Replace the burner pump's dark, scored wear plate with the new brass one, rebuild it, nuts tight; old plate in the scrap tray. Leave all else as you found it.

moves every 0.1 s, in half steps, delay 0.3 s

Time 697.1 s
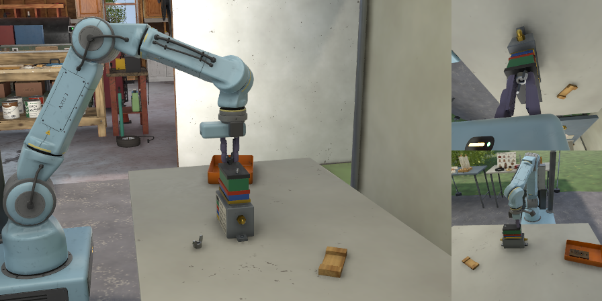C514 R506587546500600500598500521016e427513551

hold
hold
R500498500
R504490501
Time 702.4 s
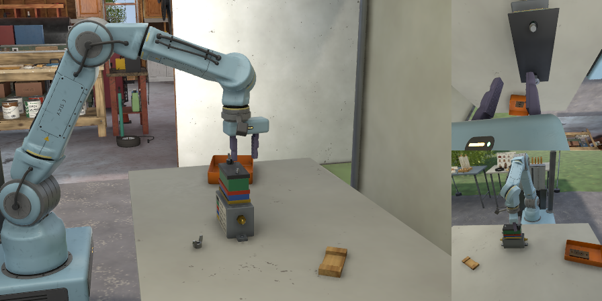C514 R508585542500600500408500462041e429513534

R488500512500484502500
hold
hold
R506506501500500500467
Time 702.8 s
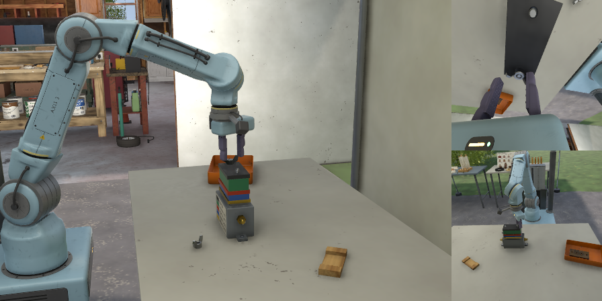C514 R501585544500600500422500437041e423510534

R510510500500506500500
R508508501500532500500
R502504502500558500500
R501502504500572500500
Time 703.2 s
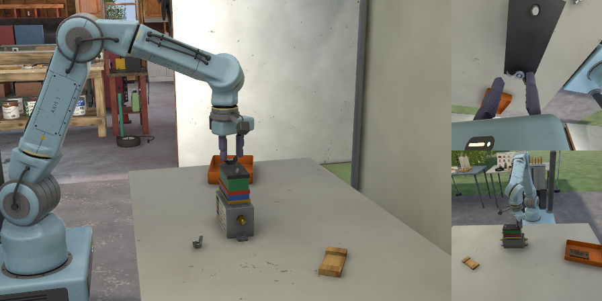C514 R502586545500600500422500437035e424510534

R501502504500574500500
R501502504500574500500
R501502504500576500500
R501502504500576500500
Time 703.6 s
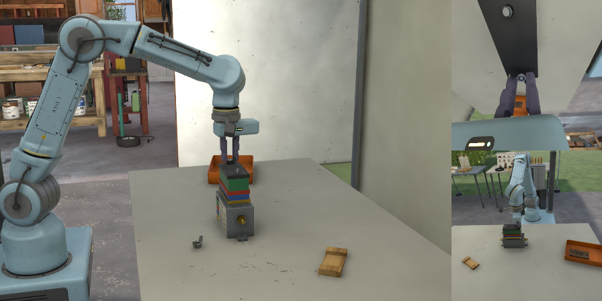C514 R502586545500600500403500475017e424511535

R501502504500576500500
R503502505500576502500
R504502503500574502500
R504502503500556500500
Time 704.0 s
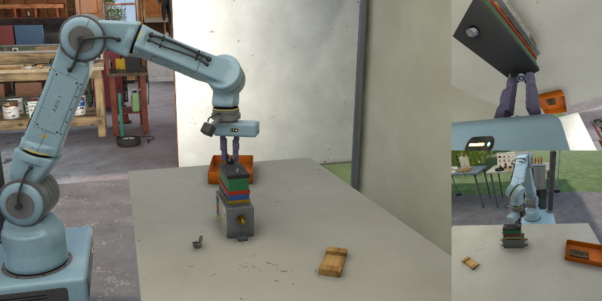C514 R503586547500600500405500530016e424511538

R502502500500538500500
R502502500500532502500
R500500500500494500500
hold
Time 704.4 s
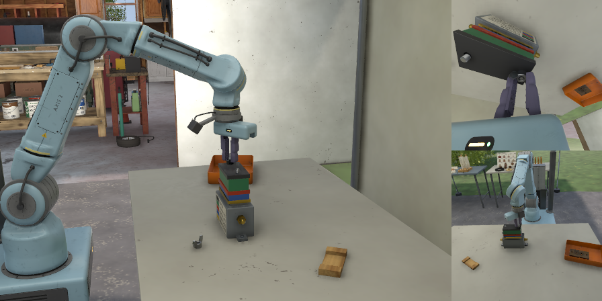C514 R503586547500600500426500568017e424511540

hold
hold
hold
R500500500500500500515
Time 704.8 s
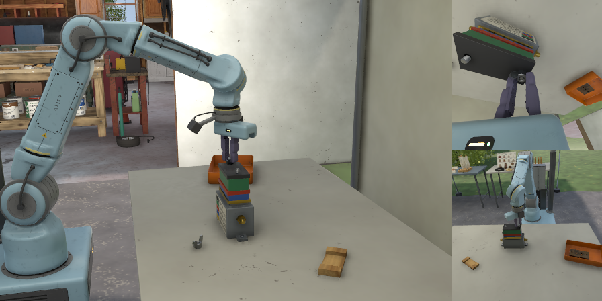C514 R503586547500600500427500568016e424511540

hold
hold
hold
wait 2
R500498500
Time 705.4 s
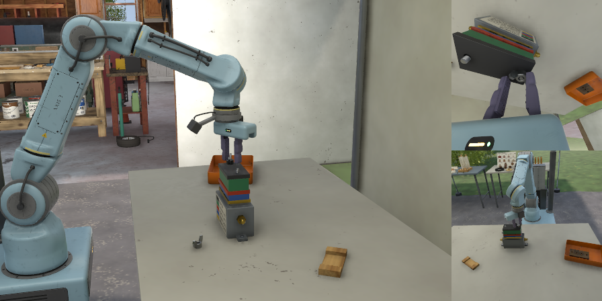C514 R503586547500600500427500568032e424511540

R495492505
R491480507
R491462505500502500500
R495450493500514500500
R492462474500540502500
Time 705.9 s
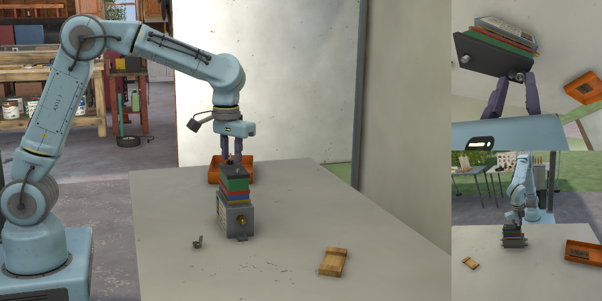C514 R502585548500600500427500568031e424510540

R487484457500566502497
R484504449500580500500
R483518446500586500500
R483530446502586500500
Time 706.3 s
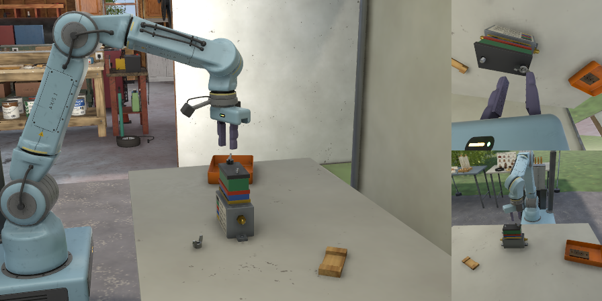C514 R501577545500600500442500582031e420509540

R483536444500588500500
R483540444500586502500
R484546447500586502500
R483554444500588502500
